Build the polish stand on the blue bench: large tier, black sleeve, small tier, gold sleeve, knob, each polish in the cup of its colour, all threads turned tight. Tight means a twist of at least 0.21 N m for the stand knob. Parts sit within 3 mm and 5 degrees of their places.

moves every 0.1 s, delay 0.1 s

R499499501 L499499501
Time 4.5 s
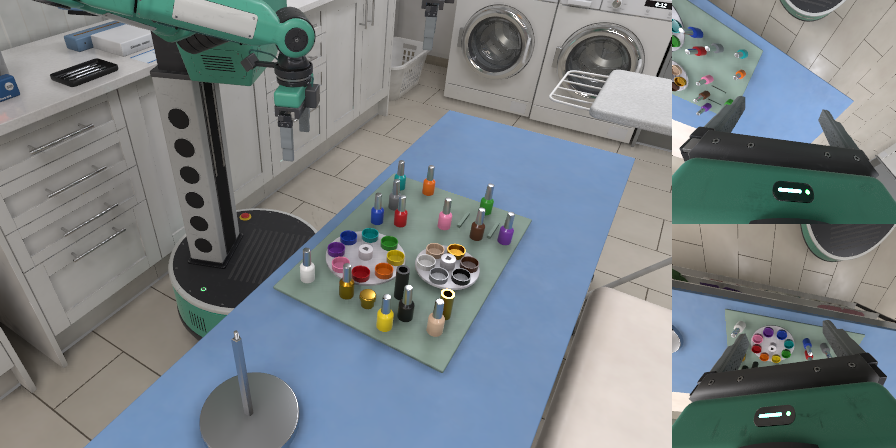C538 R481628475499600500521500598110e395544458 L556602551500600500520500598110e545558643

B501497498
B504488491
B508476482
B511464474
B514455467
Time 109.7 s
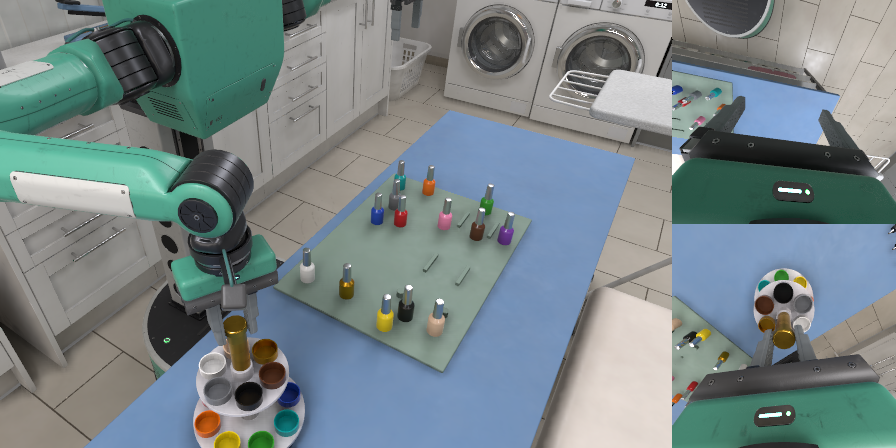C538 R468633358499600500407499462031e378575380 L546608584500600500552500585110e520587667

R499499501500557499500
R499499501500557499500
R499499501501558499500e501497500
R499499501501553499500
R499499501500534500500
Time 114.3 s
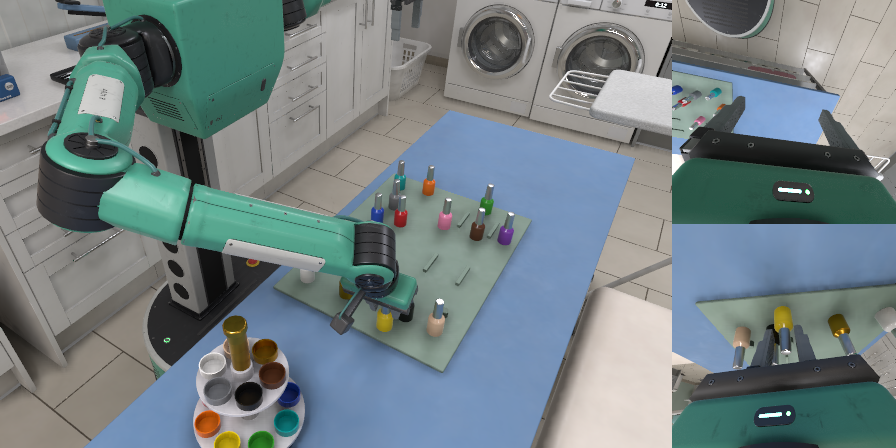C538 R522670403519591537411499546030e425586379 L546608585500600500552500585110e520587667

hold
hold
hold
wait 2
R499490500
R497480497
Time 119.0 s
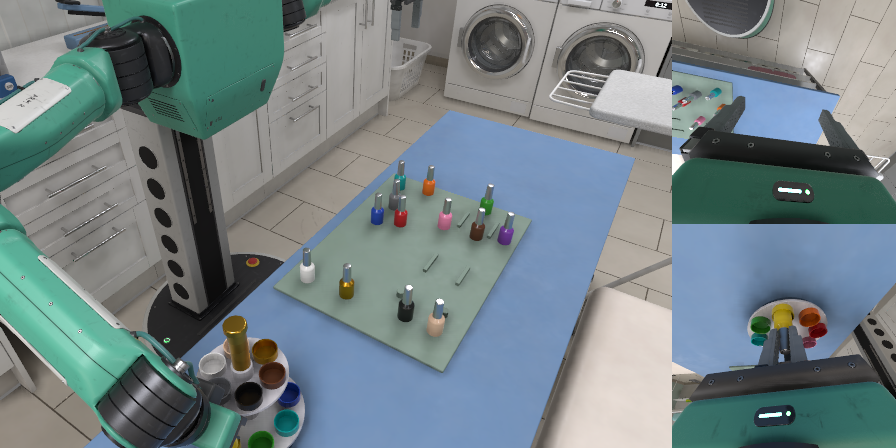C538 R462666344515591539407500537016e384589377 L546608584500600500552500585110e520587667

hold
hold
hold
R499498500
R497493495
R494486488500500500504
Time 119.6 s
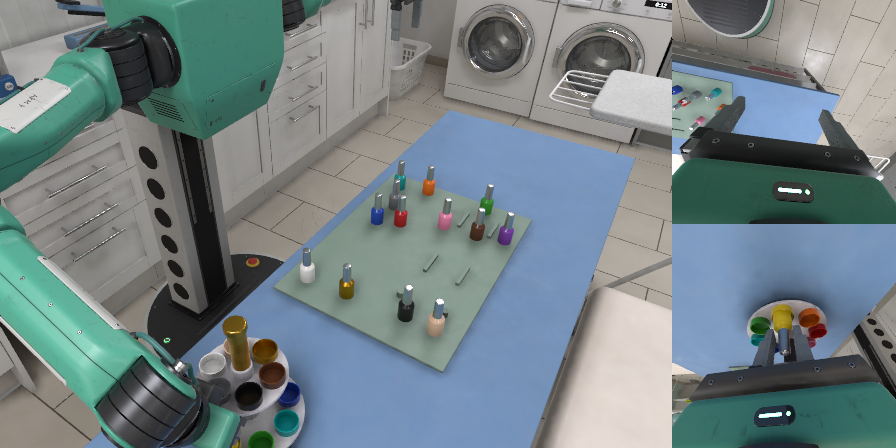C538 R462666344515591539407499537027e384589378 L546608584500600500552500585110e520587667

R491475479
R492466474e510491499
R505461478e519487498
R522463488500501500500
R539476502
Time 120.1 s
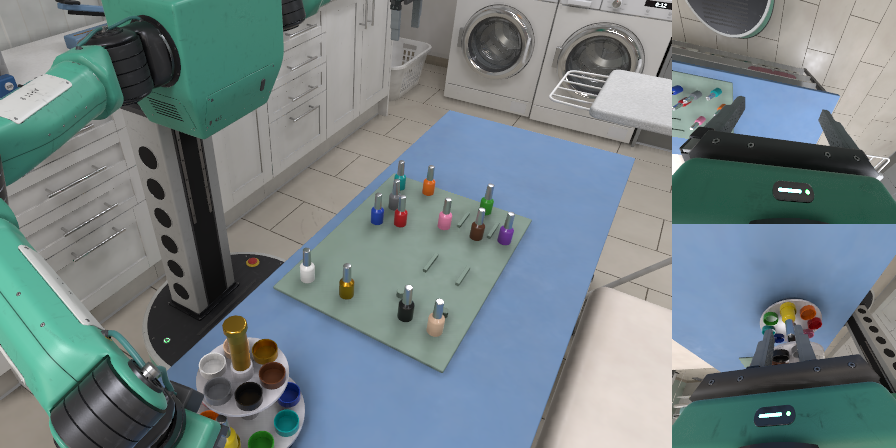C538 R462651333516591539407500538031e387585377 L546608584500600500552500585110e520587667

R549489513
R552498520
R550500524500501500500
R546501529
R544500535
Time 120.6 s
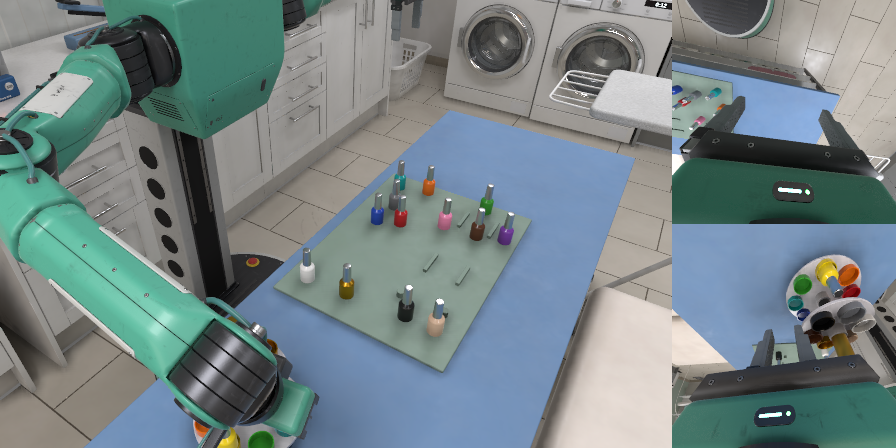C538 R487648340516591539408499539031e404584376 L546608584500600500552500585110e520587667

R540501541499501500500e517496502
R536501545e514495502
R532501547500501499500e511495502
R530501548
R528501547
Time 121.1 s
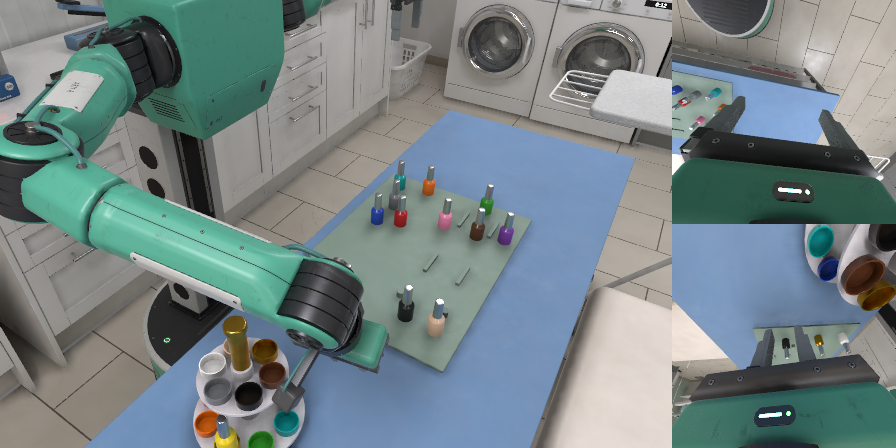C538 R507649363517591538408500540031e413582377 L546608585500600500552500585110e520587667

R529501548
R529501547500501500500
R530501548
R529501548
R529501548
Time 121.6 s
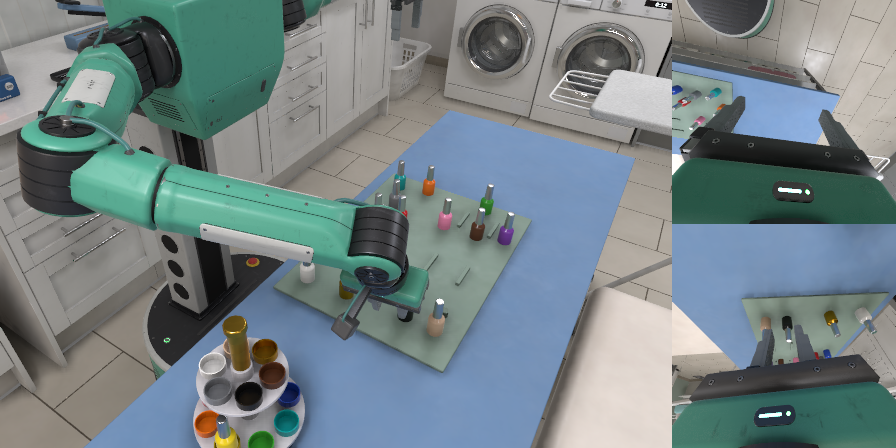C538 R523650388517591538409500541031e422581378 L546608585500600500552500585110e520587667

R529501549500501500500e530496509
R529501548e532495511
R529501548e532498512
R529502547501501499500e535499514
R529502547e536499516
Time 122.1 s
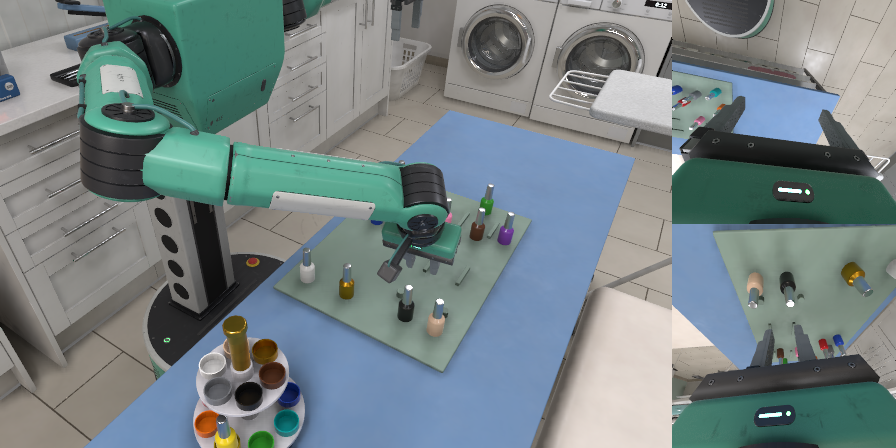C538 R539651413517591538409499542031e437579383 L546608585500600500552500585110e520587667

R528501547
R528501547
R528501547500501500500
R529501548
R529501548
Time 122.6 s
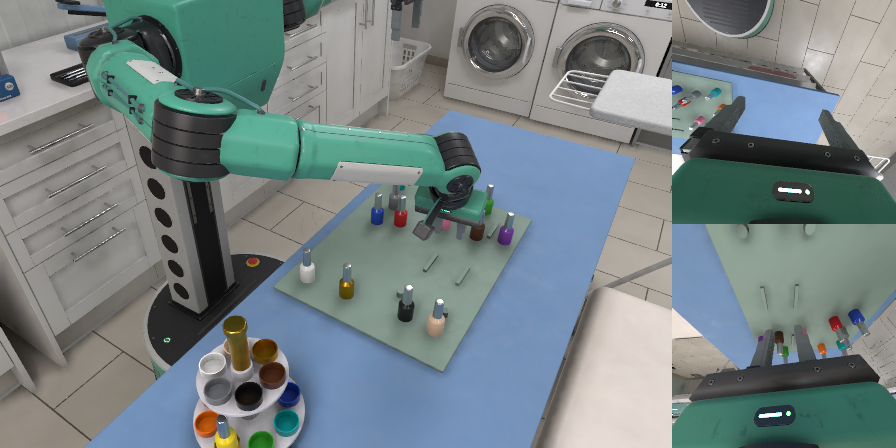C538 R555652438517591538410499543031e456578393 L546608585500600500552500585110e520587667

R528502547500501499500
R529502548
R529501548
R529501548
R528501547500501500500
